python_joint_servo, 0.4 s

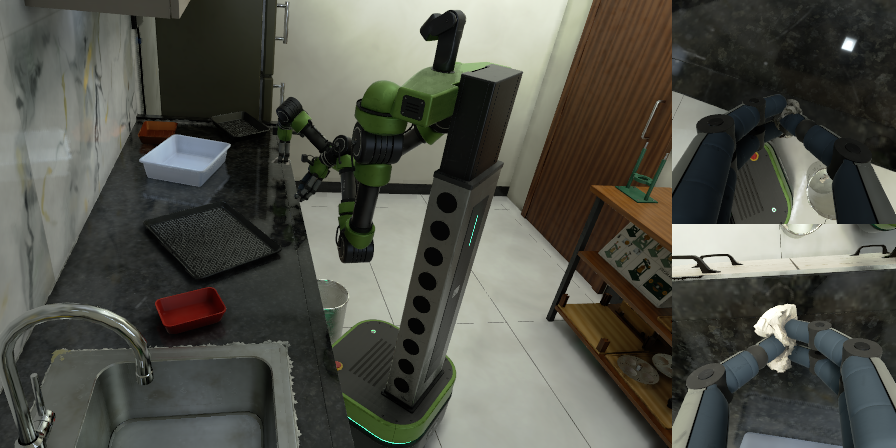R joints -23 38 90 -36 -104 -131, 646 -45 914, 2 2 -100, -75 66 0, 0, tips 0 -7 143, 12 9 145, -12 9 145. L joints -41 1 139 -37 -106 154, 404 133 908, 17 61 -78, 87 -46 -17, 0, tips 0 5 146, 12 -7 148, -12 -6 147. Torso joints 487. Base. Camera -557 1364 1709, 47 -73 -50, -80 -59 11
right.servo_j([-0.408, 0.660, 1.579, -0.635, -1.815, -2.294])
right.gripper.move(0.000)
right.move_thumb(0.000, -0.007, 0.143)
right.move_index(0.012, 0.009, 0.145)
right.move_middle(-0.012, 0.009, 0.145)
left.servo_j([-0.710, 0.021, 2.428, -0.646, -1.854, 2.688])
left.gripper.move(0.000)
left.move_thumb(0.000, 0.005, 0.146)
left.move_index(0.012, -0.007, 0.148)
left.move_middle(-0.012, -0.006, 0.147)
torso.move(0.487)
base.move(0.000, 0.000, 0.000)

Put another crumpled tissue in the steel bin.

right.servo_j([-0.408, 0.660, 1.578, -0.635, -1.814, -2.293])
right.move_thumb(0.000, -0.001, 0.140)
right.move_index(0.012, 0.003, 0.143)
right.move_middle(-0.012, 0.004, 0.143)
left.servo_j([-0.621, -0.130, 2.360, 0.049, -1.767, 2.786])
left.move_thumb(0.000, -0.009, 0.139)
left.move_index(0.012, 0.007, 0.142)
left.move_middle(-0.012, 0.005, 0.142)
base.move(0.000, 0.000, -0.001)
